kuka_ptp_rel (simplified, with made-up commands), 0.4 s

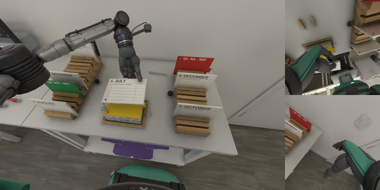R joints 116 105 -84 126 -93 76 -158, 404 -404 258, 1 1 -100, 100 0 1, 96, tips 15 -12 123, 21 106 124, 4 106 125, -13 107 122, -28 104 102. L joints 85 30 -78 69 121 -109 74, 434 68 155, -89 -45 -11, -9 -7 99, 2, tips 14 -39 124, 24 -54 125, 6 -57 125, -10 -43 56, -22 -42 51. Torso joints 224. Base. Head 8 45. Camera 143 11 465, 59 10 -80, 14 -99 -2

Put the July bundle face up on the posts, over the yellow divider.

R: PTP_REL {A1 -0.12, A2 0.05, A3 -0.15, A4 0.09, A5 -0.13, A6 -0.17, A7 0.05}
L: PTP_REL {A1 0.15, A2 0.52, A3 -2.86, A4 -1.44, A5 2.88, A6 -0.84, A7 -1.18}
L: GRIP(0.0)
SET_torso({t1 1.1})
